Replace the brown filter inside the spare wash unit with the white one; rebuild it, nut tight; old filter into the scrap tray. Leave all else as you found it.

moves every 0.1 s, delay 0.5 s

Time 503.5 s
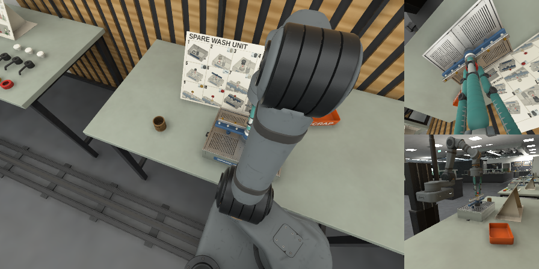C560 R546641343500600500404500528029e531538294

R500500501500451500500
R501500501500449500500
R501500500500447500500
R500500500500447500500
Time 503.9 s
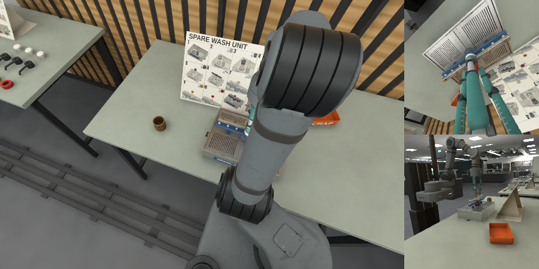C560 R546641343500600500400500503042e531538294

R500500500500446500500
R500500500500447500500
R500500500500447500500e501500500
R500500500499446500500
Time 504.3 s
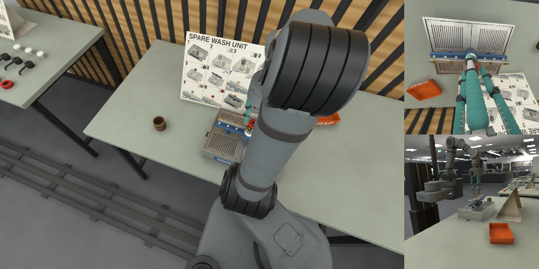C560 R547641343500600500420500440042e532538294

R500500500499447500500
R500500500500447500500
R501500500500447501500
R500500500500447501500
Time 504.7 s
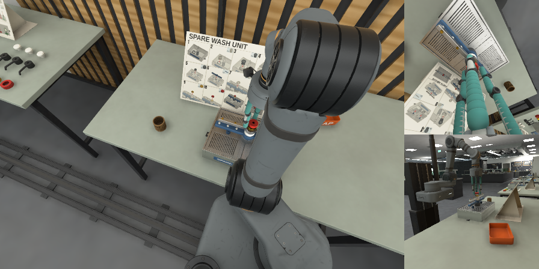C560 R546641343500600500489500401042e533537293

R500500500500447500500
R500500500500447500500
R500500500499447500500
R500500500499447500500
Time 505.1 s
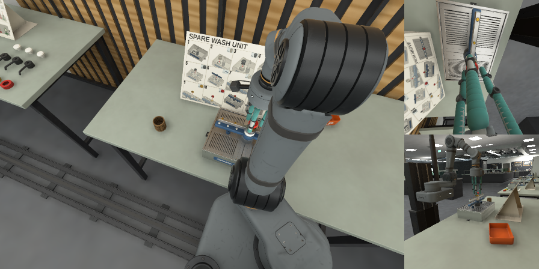C560 R547641343500600500571500430042e536537293

R500500500500447500500
R500500500500447500500
R500500500500447500500e506500500
R500500501500447500500
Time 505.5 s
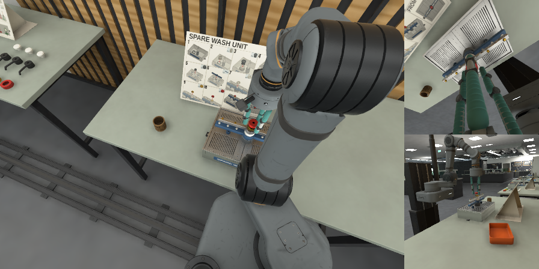C560 R547641343500600500600500493042e539536293

R500500500500447500500
R500500500499447500500
R501500500499448500500
R500500500500447500500
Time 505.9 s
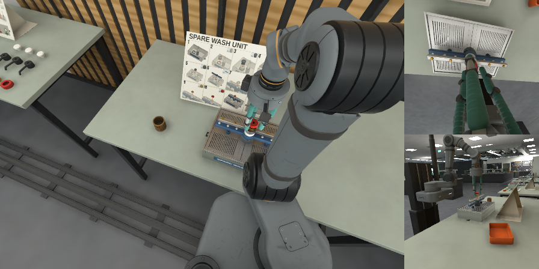C560 R547641343500600500567499574042e542536293

R500500500500447500500
R500500500500449500500
R500500501500456500500e506500501
R500500500500466501500
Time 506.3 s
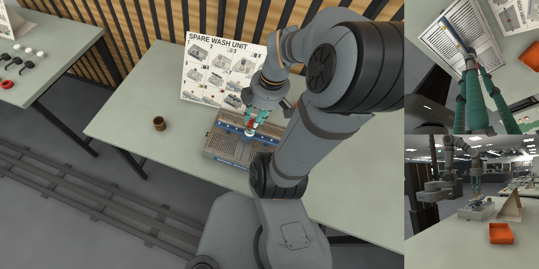C560 R547641343501600500503500600042e546536293

R500500500500481501500
R500500500500494500500
hold
hold
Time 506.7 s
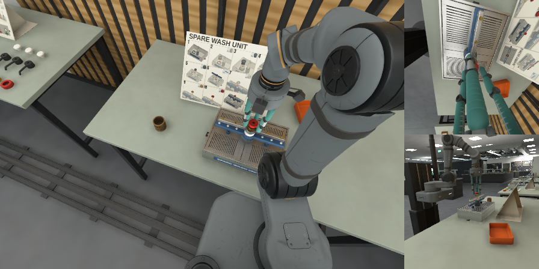C560 R547641343501600500434500575042e550536293

hold
R501500500500502500460
R501500500500507500460
R500500500500524500460
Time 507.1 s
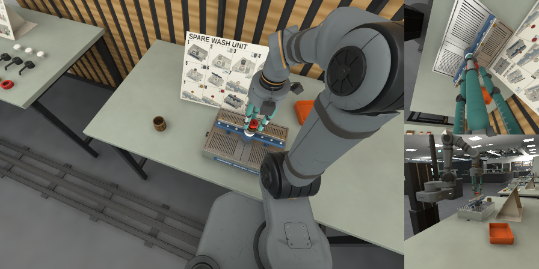C560 R547641343500600500422500563042e551536293

R499500500500540500463
R501500501500549500500
R502500500500553500500
R502499500500555500500
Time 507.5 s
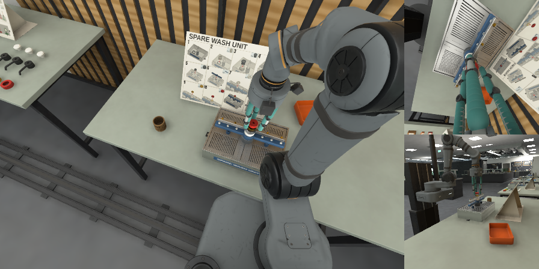C560 R547641343500600500426500567037e551536293

R502499500500554500500e487501500
R502499500500554500500
R502499500500553500500
R502499500500554500500
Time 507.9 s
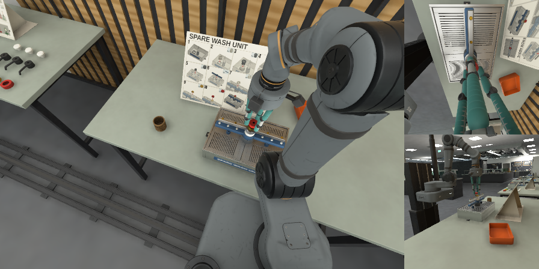C560 R547641343500600500496500600029e548536292

R502499499500554500500
R502499499500554500500
R502499499500554500500
R501499499501554500500
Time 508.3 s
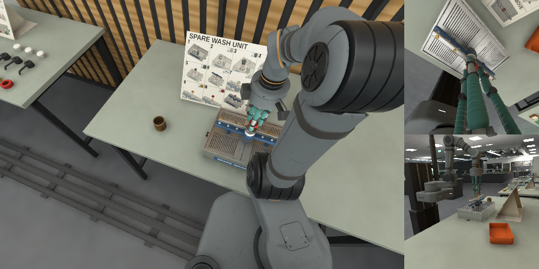C560 R547641343500600500570500572029e543536293

R501499499501553500500
R501499499501553500500
R501499499501555500500
R501499499501554500500
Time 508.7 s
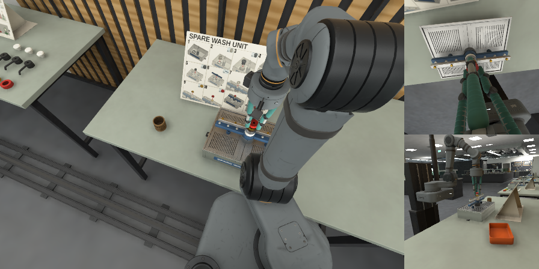C560 R547641343500600499600500498029e540536293

R501499499500553500500
R501499499500554500500
R501499500501555500500
R501499500500554500500
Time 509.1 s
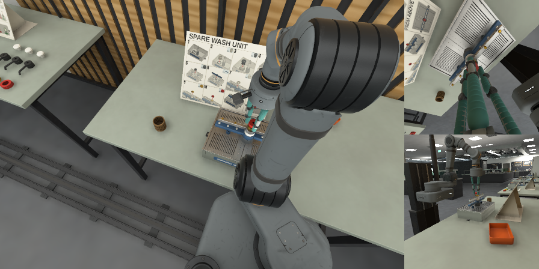C560 R547641343500600500574500433029e537537293

R501499500500554500500
R501499500501554500500
R501499500500554500500
R501499500500554500500
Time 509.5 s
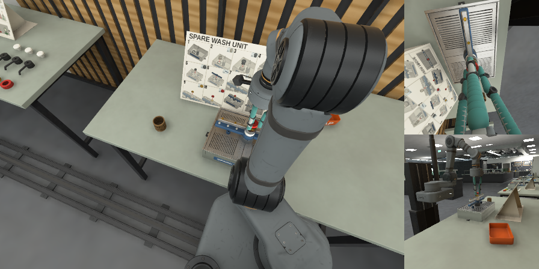C560 R547641343500600500502500400029e535537294

R501499500500554500500
R501499500500554500500
R501499500500553500500
R501499500500544500500
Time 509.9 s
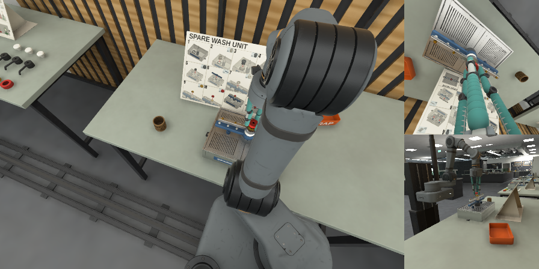C560 R547641343500600500422499437029e533538294

R502499500500534500500
R502499500500520500500
hold
hold
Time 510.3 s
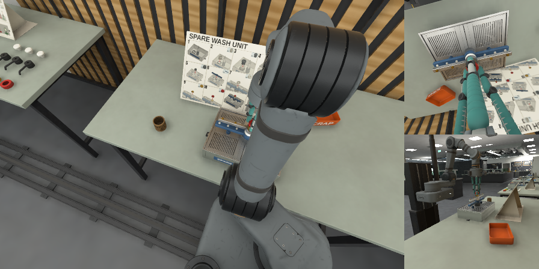C560 R547641343500600500400500504029e531538294

R502499500500497500513
R502499500500492500500
R501499500500477500500
R499500500500460500500
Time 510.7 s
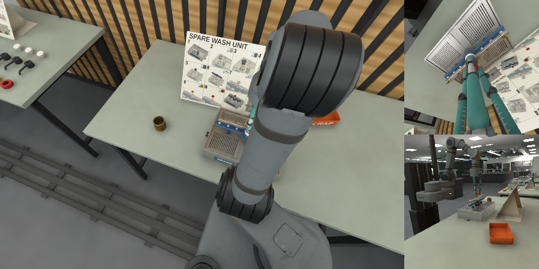C560 R547641343500600500407500536029e531538294

R499501500500451500500
R500501500500448500500
R500500500500447500500
R500499500500447500500e500500500
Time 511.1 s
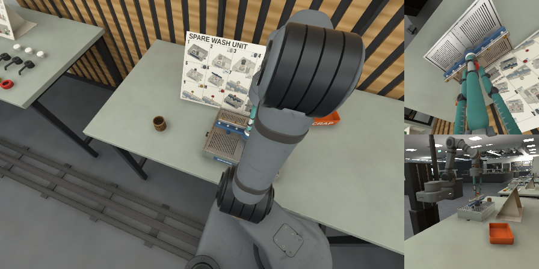C560 R547641343500600500402500520042e531538294

R500500500500448500500
R499500500500448500500
R500500500500447500500
R501500500500446500500
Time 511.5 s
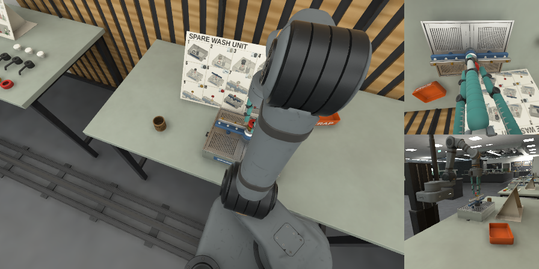C560 R547641343500600500416500446042e532538294

R500500500500447500500
R500500500500448500500
R500500500500447500500
R500500500500447500500
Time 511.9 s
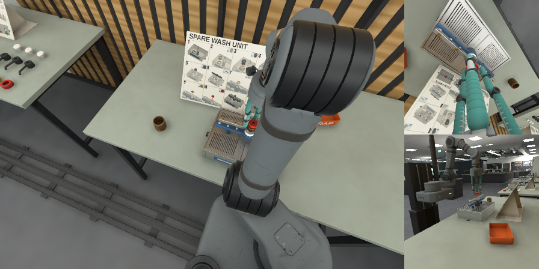C560 R547641343500600500479500402042e533537294

R500500500499448500500
R500500500499448500500
R500500500500448500500
R500500500500448500500
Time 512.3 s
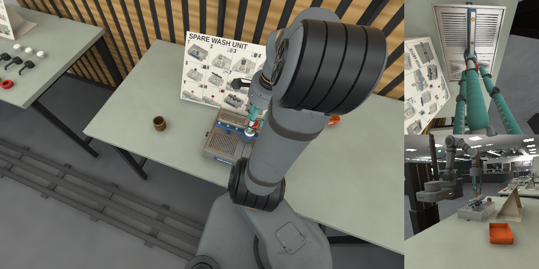C560 R547641343500600500564500423042e535537293

R500500500499447500500e505500501
R500501500499447500500
R500500500500448501500
R501500500500447501500
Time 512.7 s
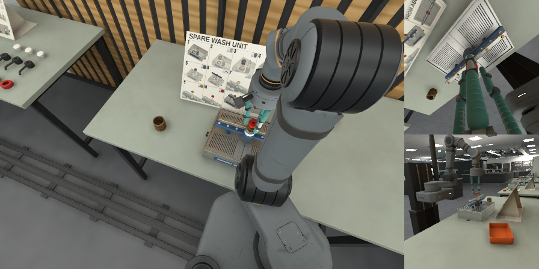C560 R547641343501600500600499492042e538536293

R501500500500447500500
R500500500500447500500
R499500500500447500500
R500500500500447500500
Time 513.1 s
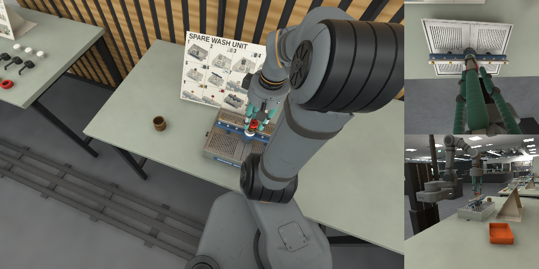C560 R547641343500600500576500566042e542536293

R500500500500447500500e507499501
R500500500500447500500
R499500500500448500500
R500500500500450500500
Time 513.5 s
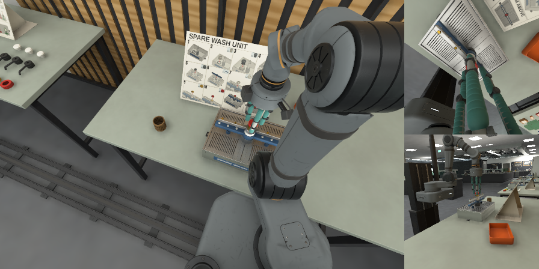C560 R547641343500600500515500599042e546536292

R501500500500456500500
R500500500500466500500
R500500500500482500500
R500500500500494500500
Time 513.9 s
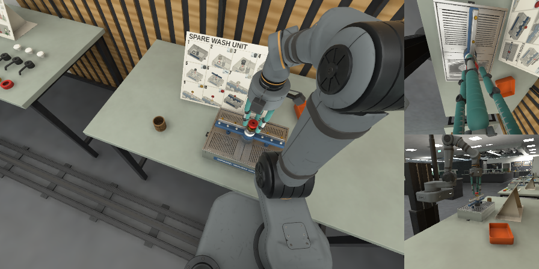C560 R547641343500600500440500580042e550536293

hold
hold
R500500500500503500460
R500500500500508500460
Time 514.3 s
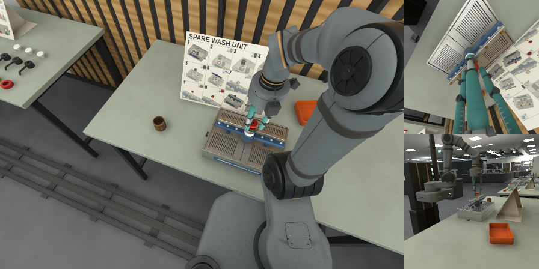C560 R547641343500600500409500540042e553536293

R500500500500523500460
R500500500500539500500
R501500500500548500500e488500499
R501500500500552500500
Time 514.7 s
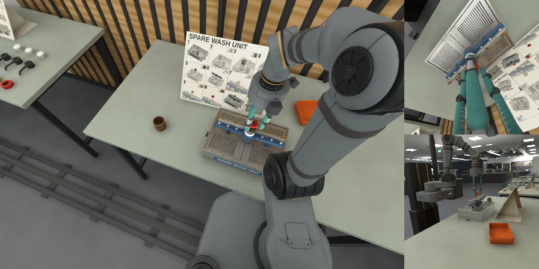C560 R547642343500600500409500542037e553536293

R501500499500553500500
R501500499500553500500
R501500499500553500500
R501500499500553500500
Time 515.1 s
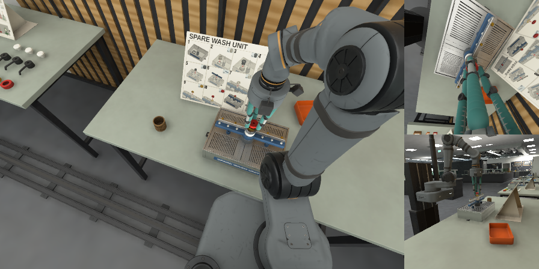C560 R547642343500600500441500581029e550536293

R501500499500552500500
R501500499500553500500
R501500499500553501500
R501500499500553501500
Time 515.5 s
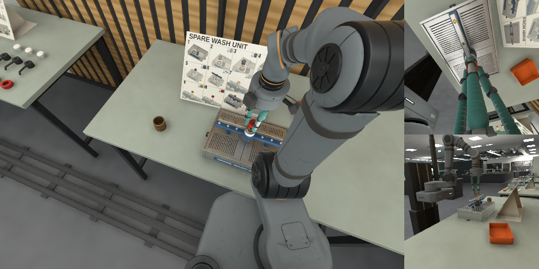C560 R547642343500600500517500599029e546536293

R501500499500553500500e489501500
R501500500500553500500
R501500500501553500500
R501500500501552500500
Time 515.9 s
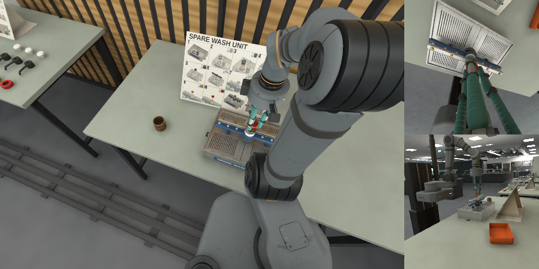C560 R547642343500600500582500557029e542536293

R501500500501553500500
R501500500501553500500
R501500500501553500500
R501500500501552500500
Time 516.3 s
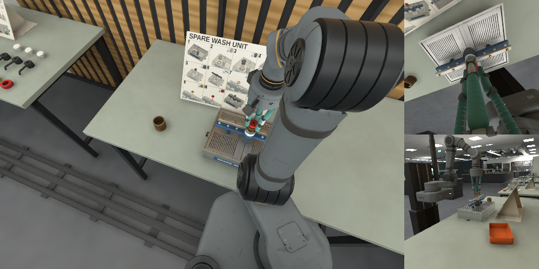C560 R547641343500600499596500471029e538536294

R501500500501553500500
R501500500501553500500
R501500500501552500500
R502500500500553500500
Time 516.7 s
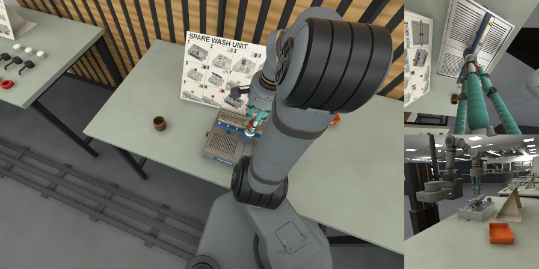C560 R547642343500600499555500416029e536537294

R502500500500553500500
R502499500501553499500
R502499500500553500500
R502499500500552500500
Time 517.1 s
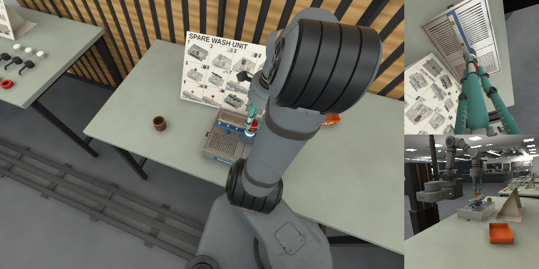C560 R547642343499600500469499405029e534537294

R502499500500553499500
R502499500500551499500
R502499500500544500500
R502499500500533500500
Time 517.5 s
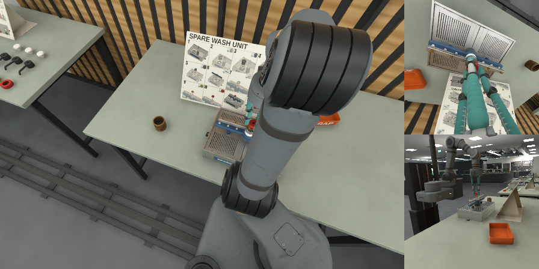C560 R547642343499600500410499457029e532538294

R502499499500519499500
hold
hold
hold
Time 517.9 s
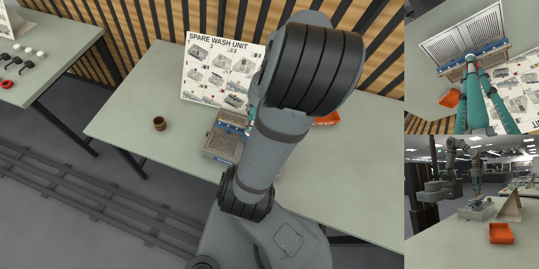C560 R547642343500600500403500525029e531538294

R502499499500497500513
R502499499500492500500
R502499499500476499500
R501500499500460499500
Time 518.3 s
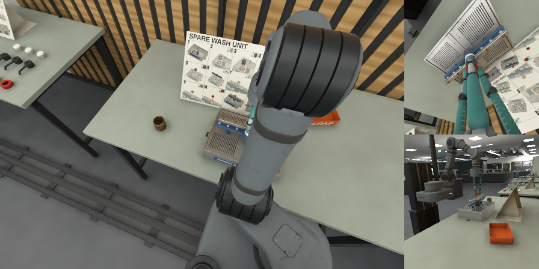C560 R547642343500600500407500536029e531538294

R499500500500451500500
R499500501500448500500
R500500501500448500500
R500500500500447500500e500500501
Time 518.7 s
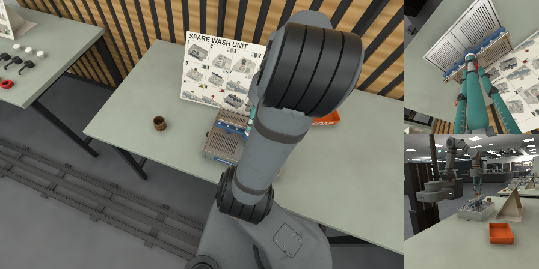C560 R547641343500600500402500519042e531538294

R500500500500447500500
R499500500500447500500
R501500500500448500500
R501500500500447500500
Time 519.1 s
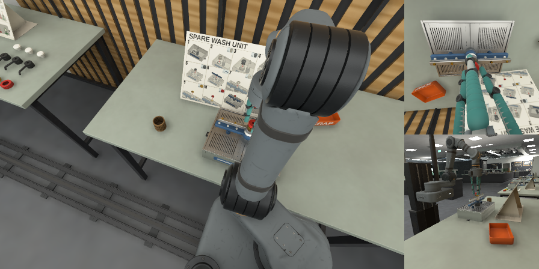C560 R547641343500600500416500446042e532538294

R500500500500447500500
R499500500500447500500
R500500500499448500500
R501500500499447500500
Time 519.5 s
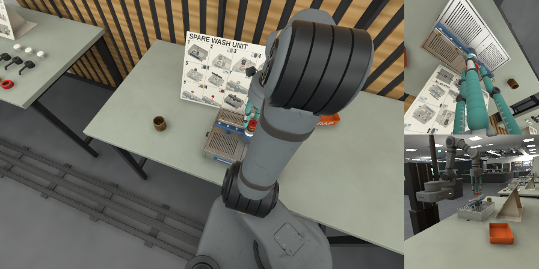C560 R547642343500600500480500402042e533537294

R500500500500447500500
R499500500500447500500
R500500500500448500500
R500500500500448500500
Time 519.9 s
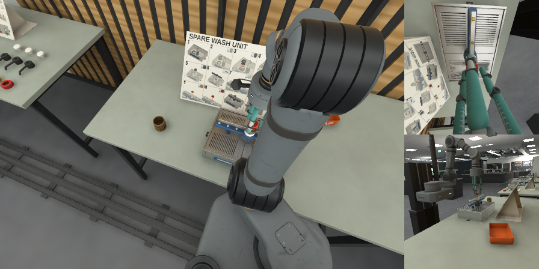C560 R547642343500600500557500418042e535537294

R500500500499447500500
R500500500499447500500
R500501500499447501500e506500500
R500500500500447501500
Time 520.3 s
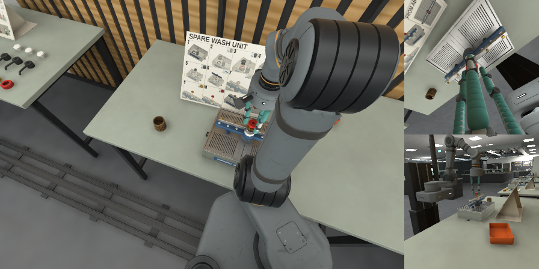C560 R547642343501600500600499493042e538536293

R500500500500447500500
R500500500500447500500
R500500500500447500500
R500500500500447500500
